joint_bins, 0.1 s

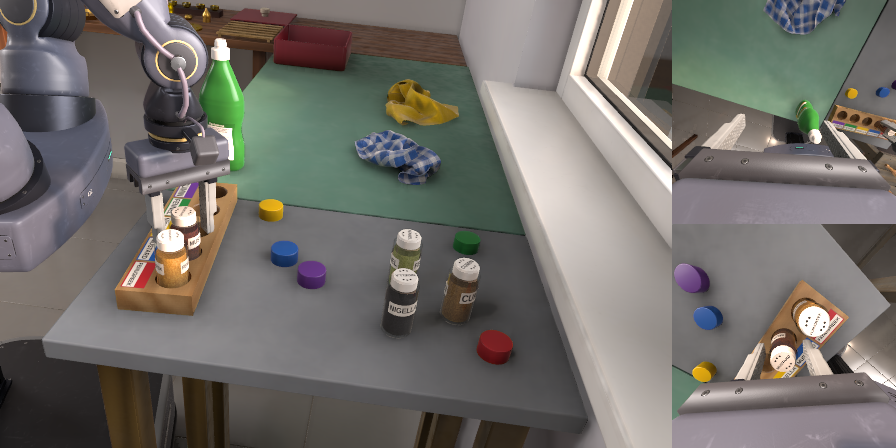R joints -8 15 -15 128 -27 37 75, 335 -253 866, 1 0 -100, -86 -50 0, 54. L joints -19 19 3 80 -20 89 23, 451 157 1111, 0 0 -100, 0 -100 0, 110. Torso joints 476. Base. Camera 415 -882 1259, 15 84 -52, 99 -13 8

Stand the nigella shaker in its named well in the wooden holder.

127 123 129 126 130 135 127 124 128 128 128 128 128 128 128 255 128 128 128 128
